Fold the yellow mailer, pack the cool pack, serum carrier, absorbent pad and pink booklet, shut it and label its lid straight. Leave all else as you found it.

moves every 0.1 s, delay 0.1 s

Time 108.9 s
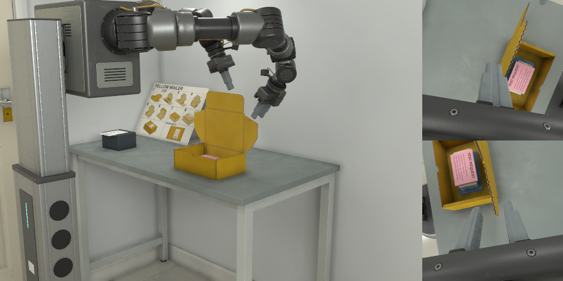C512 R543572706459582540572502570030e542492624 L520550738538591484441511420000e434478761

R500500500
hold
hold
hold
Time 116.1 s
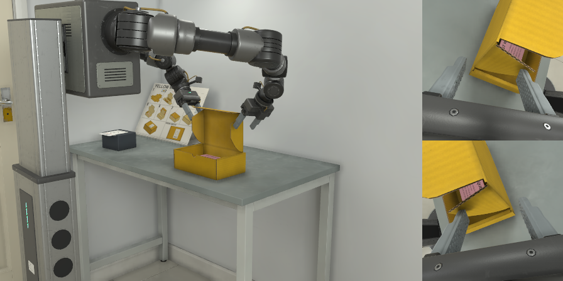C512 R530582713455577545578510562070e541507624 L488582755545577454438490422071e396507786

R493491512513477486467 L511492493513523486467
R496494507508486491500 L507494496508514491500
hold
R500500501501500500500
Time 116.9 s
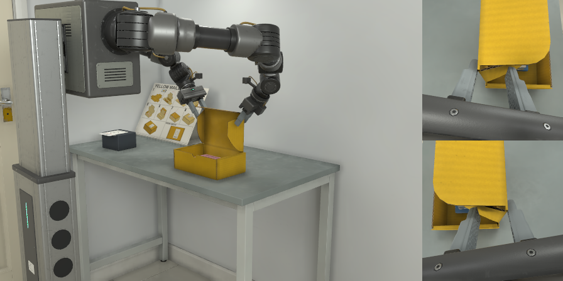C512 R527579717455577545559487580037e540503628 L492579753545577454420512441038e401503785

R486511487505498495500 L487511487505502495500
R483515484507498493500e506508471 L483515483506502493500
R484518484508499492500e505511471 L484517483508501491500
R484518485509500490500 L484518484509500490500
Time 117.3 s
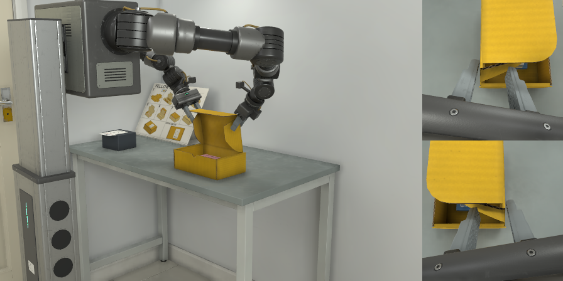C512 R523583712459577550555477580037e542505621 L487583748550576459420522444038e396504786

R484518485510500490500 L484518485510500490500
R483516485510500490500 L484517485510500490500
R484516485509499489507 L483515487509500491503
R490511489504492485500 L479504503504498494500
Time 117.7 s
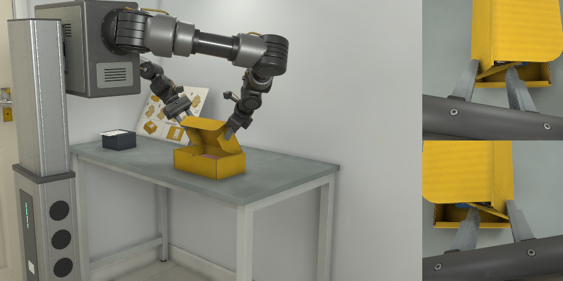C512 R517590706470574560551459576037e543511609 L481590742560574469424541449038e388511787

R498506494498485481511 L476489519500495499495
R503503498494480478500 L482469511497492504500e483475507
R503503499493479478504 L489458487497490509472e510463503
R505502498494479479500 L496468458497485516500
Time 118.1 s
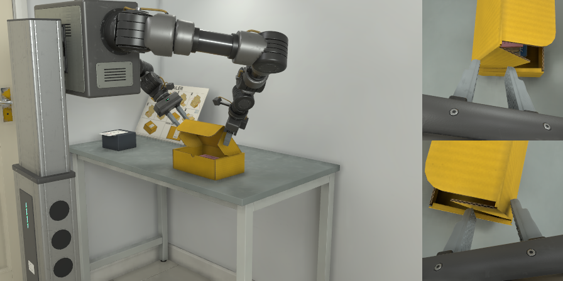C512 R516592704479581554522450584053e543510610 L473583744562574474428541443028e378510789

R507501496494479480503 L498487440497480522479
R508501496494479480500 L504499436497479522500
R509500498495479480500e496479524 L510502443498481519500e592472456
R505500499496485486500 L508502464499487513500e563482465
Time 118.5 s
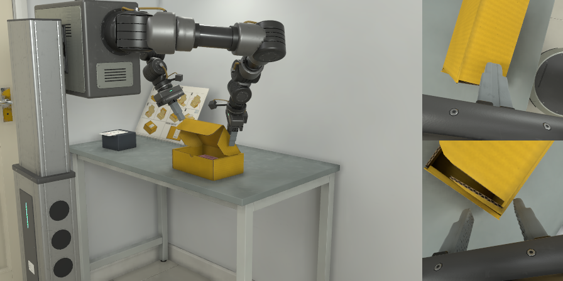C512 R518593703489589544483455587056e543502619 L473578722546587484438520424000e403497784

L503500486e527491483
hold
hold
R499500501500500500500
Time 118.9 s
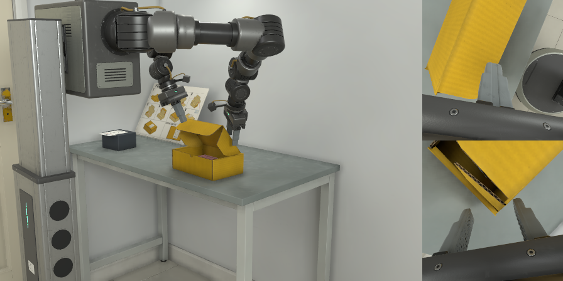C512 R519592703493591541471459586056e542498623 L475578716540591487442514419000e419492775

R500501500
hold
L501503501500501500500
L504509506500504500500
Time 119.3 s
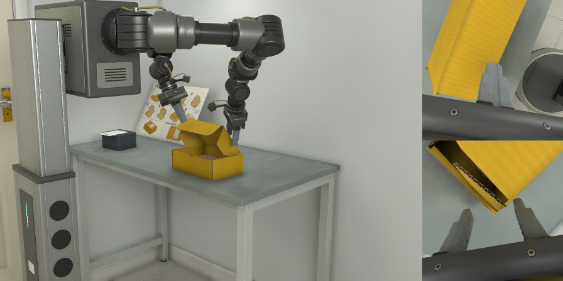C512 R519593703493591541471458586056e542498623 L475578716540591487442514420000e419492775

R498502498500501500500 L505517508500504500500
R495504496500503500500 L502524504
R493507494500504500500 L498527499
R493508493499503501500 L498526498
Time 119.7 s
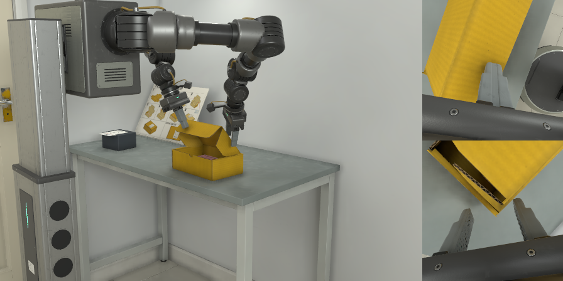C512 R518594702494591542473458587056e542499623 L476586718539591485439514422000e417498776

R493508493498501502500 L500524500
R493508494498500502500 L502523502e498517500
R494508495498500502500 L502520502e499514499
R494509495498500502500 L500516500500501500500e499511499
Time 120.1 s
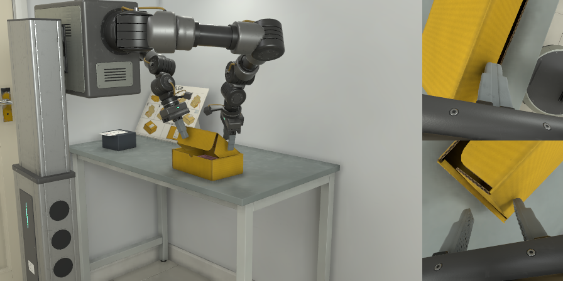C512 R516597700493591540476459588056e542501622 L476595718540591485439514422000e417507776

R494510495498499502500 L497513498e499511498
R493512494498499502500 L495511496e499509499
R493515494497500503500 L491508495e498507500
R494517494496500503500 L482501494e494503503
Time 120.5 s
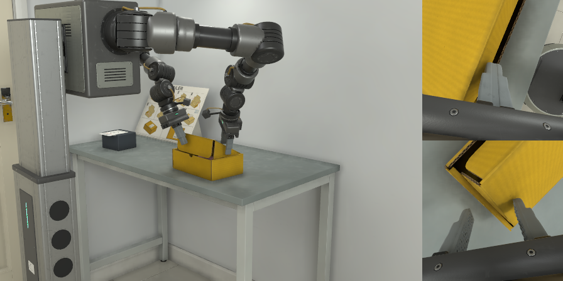C512 R513600698490592538477461589056e542503623 L475601717539591485438514423000e416511776

R495518495496500503500 L474494496e489499507
R496518496497500503500 L469490499e485495510
R497517496497500503500 L475491502e486494510
R498515497 L487495501e493496505
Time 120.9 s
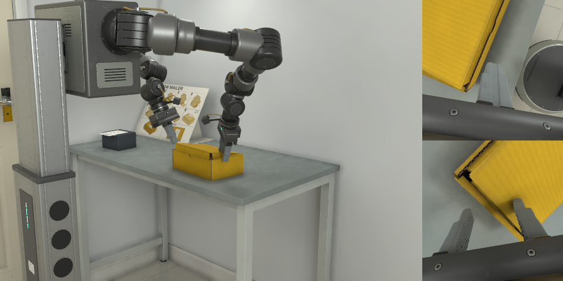C512 R511607696486593534479463591056e541507624 L465598716540591485438514422000e412511778

R499511498498499501500 Le498500501
L500500500500500500500
hold
hold
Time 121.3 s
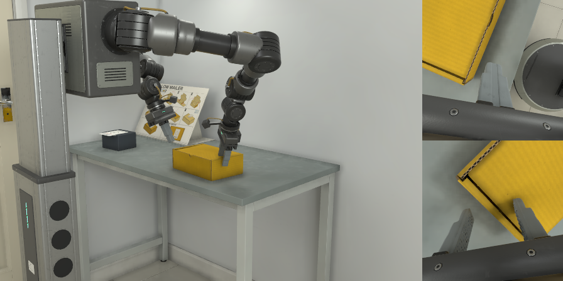C512 R511611696484593532479465591056e540510625 L463598716540591485439514422000e410510779

R500501499
hold
hold
R500483501499503501500 L495483504501500499500
R500466503498507502491 L486469511503500497510e489474510
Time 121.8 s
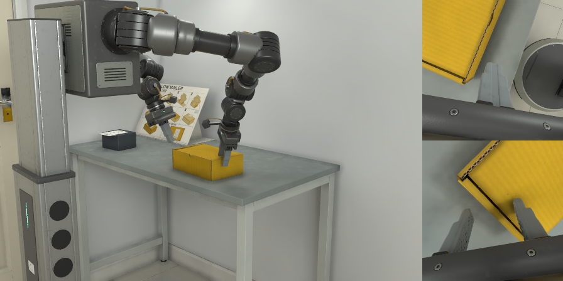C512 R511610695484593532479465591056e540510625 L463597716540591485439514422000e410511779

R499461511498517504500 L468471524506502492508e460482521
R497472517497528507489 L451488536508503489512e423506529
R496483521496534508500 L444499544509503487500e389526528
R497487523495535509492 L445502547509503486511e364532513
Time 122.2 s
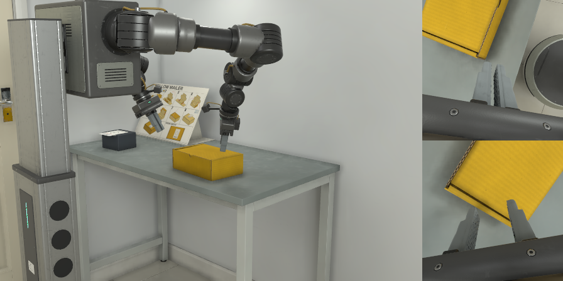C512 R511598699486593533508468594039e541504626 L449588726549587492439528426011e395506786

R498491521495533508500 L449504547510503487500e358526496
R499491518496533508492 L452504547510502487505e367511479
R499491517496534508500 L453505549511502487500
R499491518496535509492 L453505554511503486505
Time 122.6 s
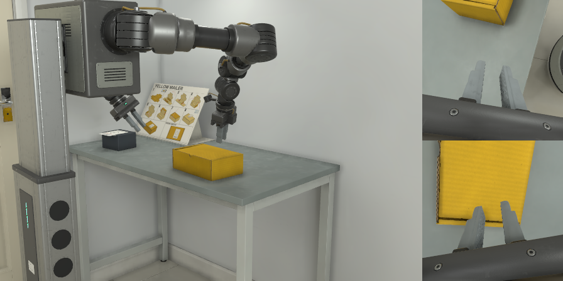C512 R510594708491594532553477582023e538503633 L428590744563577500443547433022e342515786

R498491520496535509500e491498521 L452505557511503486500
R499492521496536509494 L451506557511503486505
R499491521496536509500 L451506555511503486500
R498491520495536509491 L451506554511503486505
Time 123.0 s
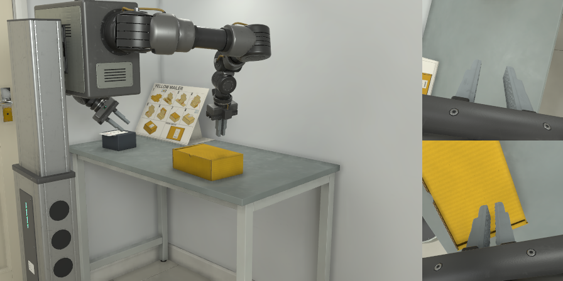C512 R509590716495595530588490547009e534503641 L408592766576564508451566444032e312506774

R498491519495536509500 L452506553510503486500
R498491519496536508500 L451506554510503486505
R498494514497526506500 L451506554510502487500
R499497507 L451506554510502487504
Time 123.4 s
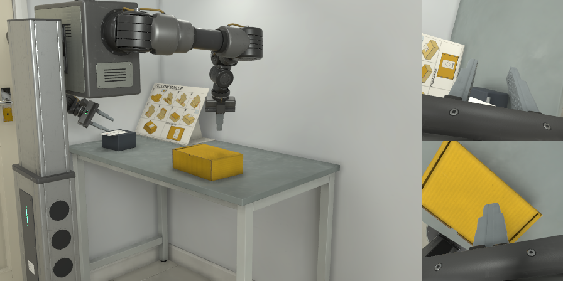C512 R508586724497597526600503500000e529504649 L388594788587547513462582457042e307502770

L457504547509502488500
R501500499500500500500 L465503539508502489500
L474502529506502491500
R500500500 L486502515
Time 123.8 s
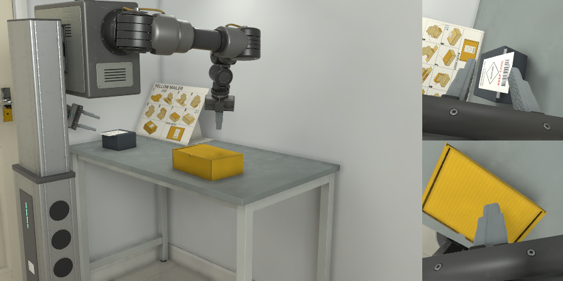C512 R508586725497597525600505494000e528504651 L370596806594532514474591469046e311514772

L496501505501499498500
hold
hold
L501500500
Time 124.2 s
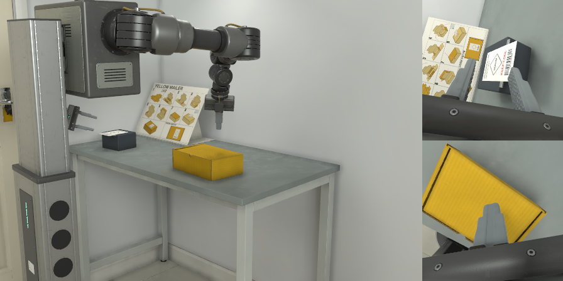C512 R507586725497597525600505494000e528504652 L368596808595529515476593471046e314522771

hold
L502504501
L508512502500501500500e504515497
L515520503e506525495
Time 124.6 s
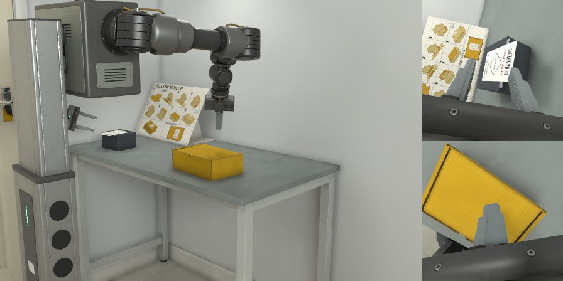C512 R507586725497597525600504494000e528504652 L368598808595529515476593471046e314523771

L520522503500501500500e506524494
L521518503e506518497
L520512503500500500500e506510499
L516507502
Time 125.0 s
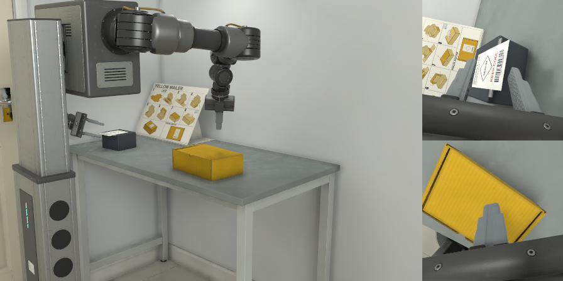C512 R508586725497597525600504494000e528504652 L376605810595528513476593471046e316531769

L509502501
hold
hold
L500500500
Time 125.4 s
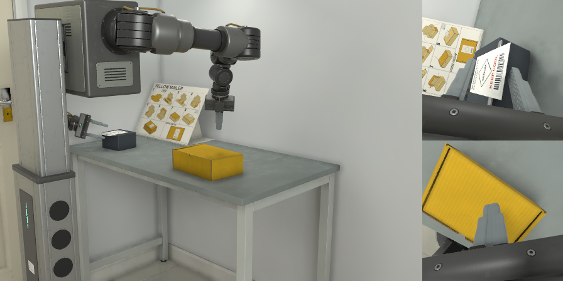C512 R508586725497597525600505494000e528504652 L379606810595528514476593471046e318532769

L500500500500500500460
L500500500500500500460
L500500500500500500460
L500500500500500500461
hold
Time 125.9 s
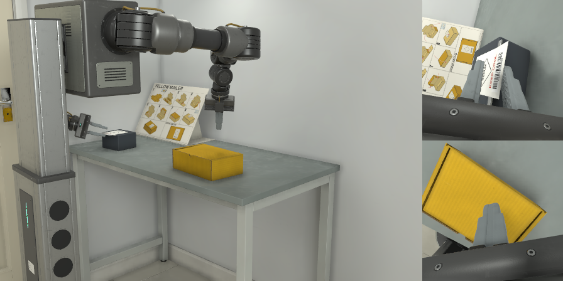C512 R508586725497597525600505494000e528504652 L380607810595528514476593471018e318532769

hold
hold
hold
hold
hold
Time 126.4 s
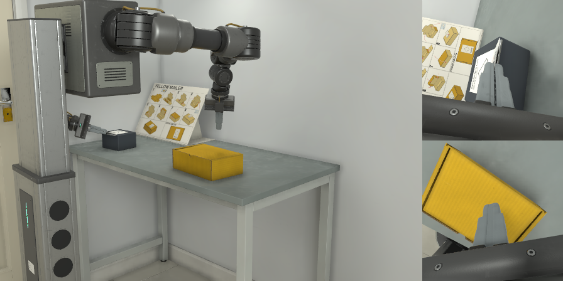C512 R508586725497597525600505494000e528504652 L379607810595528513476593471000e318533769

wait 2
R500499500500501500500 L500489499
R501499500 L500477499
L501465499
L504461496
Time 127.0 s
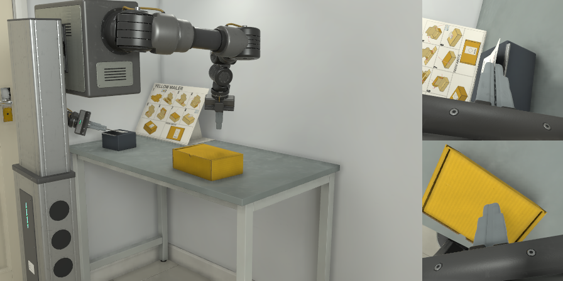C512 R508586725497597525600505493000e528504652 L380601810595528514476593471000e316527770

L518467483500501500500
L535478468500502500500
L549489457500503500500
L555495452500503500500
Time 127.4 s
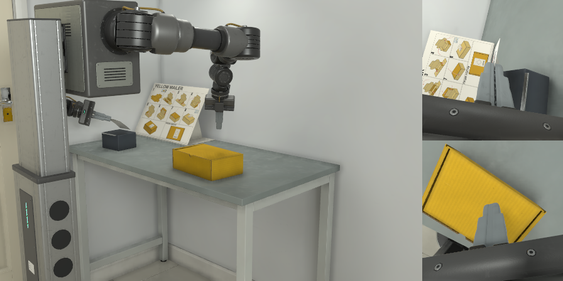C512 R508586725497597525600504494000e528504652 L389590802595528513476593471000e311512772

L556499450500503500500
L556500449500503500500
L556500450500503500500
L556500450500503500500e522525507
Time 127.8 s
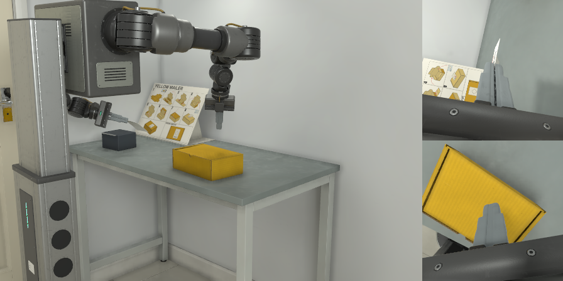C512 R508586725497597525600504494000e528504652 L412589783595528509475593472000e314513773

L556500450500503500500e528530507
L556500451500503500500e532533506
L556500451e536536504
L555499451500502500500
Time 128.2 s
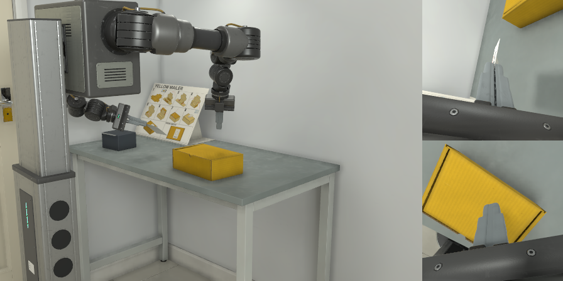C512 R508586725497597525600504494000e528504652 L435589763596528506474593474000e324525776

L555499450500503500500
L555500450500503500500
L555500451500503500500e554539491
L555500451e557537488
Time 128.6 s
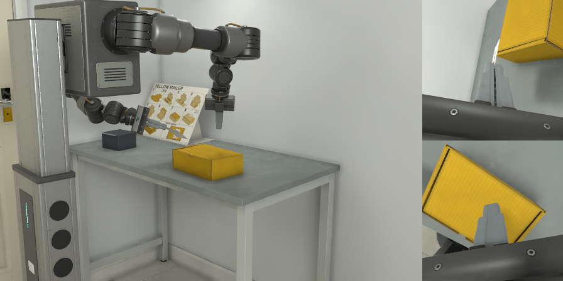C512 R508586725497597525600504494000e528504652 L458589744596528502473593474000e341541775

L556499451500502500500
L555500450500503501500
L554499451500503500500
L551501455500502500500e557522474
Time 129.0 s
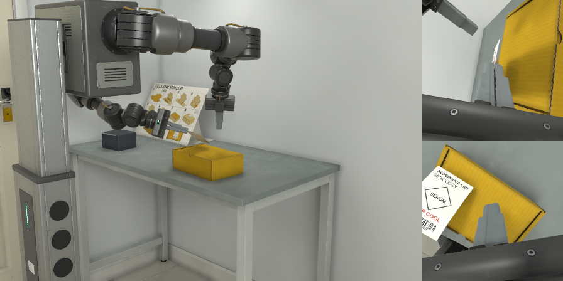C512 R508586725497597525600504494000e528504652 L480589725596528499472593476000e365556769

L537510467
L520517481500501500500
L504521490
L495517494
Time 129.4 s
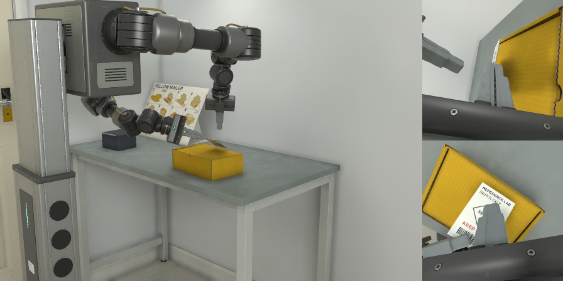C512 R508586725497597525600505494000e528504652 L494594713596528497472593476000e382564760

L493516496
L494516496
L496516497
L497515497
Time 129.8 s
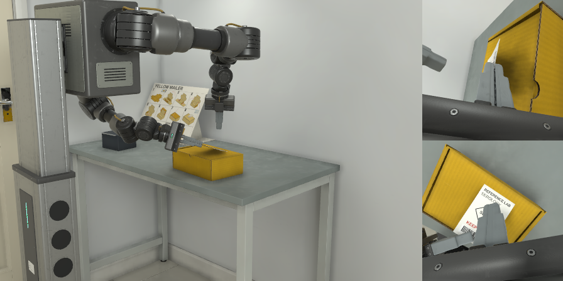C512 R508586725497597525600504494000e528504652 L492600711596528497472593476000e381567757

L498510498
hold
hold
hold
R498512498501487497500
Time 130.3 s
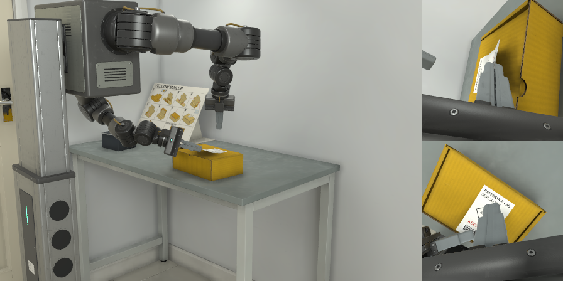C512 R508586725497597525600505494000e528504652 L491604710596528497472593476000e380569755

R496525497501474494500
R495533496501466492500e497510503
R496533497501467492500
R497533498501477494500
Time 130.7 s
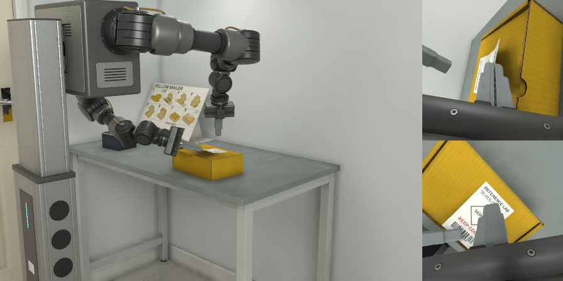C512 R507594724496597525598498522000e527507652 L491604710596528497472593476000e380569755

R498532499500488496500
R499523499500496498500
R499513500
R500506500
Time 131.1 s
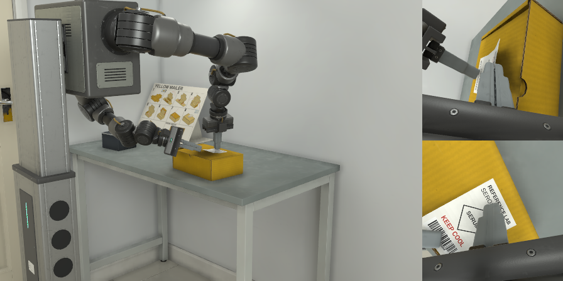C512 R506606723497597524590492543000e525513653 L491603710596528497472593476000e380569755

R500506500
hold
hold
hold
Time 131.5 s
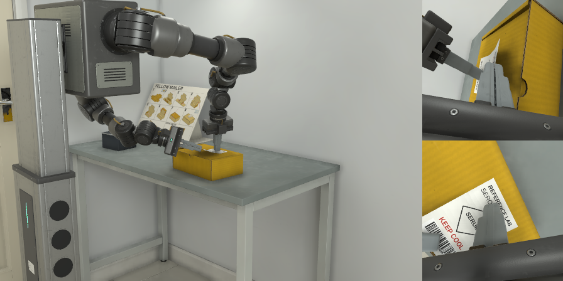C512 R506607723497597525590492543000e525514653 L491603710596528497472593476000e380568755

hold
hold
L499499501500500501514
L499498501499499501500
